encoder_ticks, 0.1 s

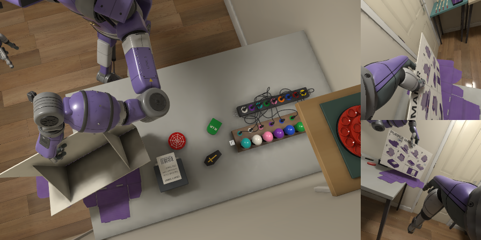R joints -35 44 44 130 111 -51 -49, 278 -282 153, 15 42 -90, 76 53 38, 72, tips 15 -13 123, 15 106 123, 6 44 74, -10 40 66. L joints 96 43 -48 108 66 -103 41, 509 170 333, -16 2 -99, -97 16 16, 5, tips 19 -49 121, 20 -89 128, 3 -49 124, -12 -70 121. Torso joints 467. Base. Camera 471 567 1181, -22 -9 -97, -41 91 1
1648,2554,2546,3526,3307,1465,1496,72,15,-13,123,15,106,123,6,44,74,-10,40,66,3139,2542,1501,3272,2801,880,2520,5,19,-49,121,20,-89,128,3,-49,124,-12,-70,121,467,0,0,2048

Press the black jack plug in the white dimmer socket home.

1648,2554,2543,3524,3306,1465,1494,72,15,-12,123,15,106,124,6,44,74,-10,41,65,3181,2548,1458,3294,2808,859,2626,0,17,-57,117,20,-89,128,4,-46,122,-12,-69,121,468,0,0,2048
